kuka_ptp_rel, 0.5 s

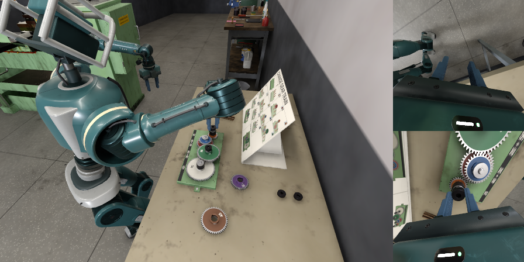R joints 113 32 -126 99 -72 65 165, 472 -163 84, 0 0 -100, -94 33 0, 28. L joints 119 61 -122 112 -79 80 -44, 419 293 132, 0 0 -100, 100 0 0, 46. Torso joints 391. Base. Camera -33 -674 687, 47 59 -66, 77 -64 -3

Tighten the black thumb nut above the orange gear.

R: PTP_REL {A1 -3.84, A2 2.25, A3 5.66, A4 0.07, A5 -3.64, A6 3.66, A7 -61.77}
R: GRIP(43.5)
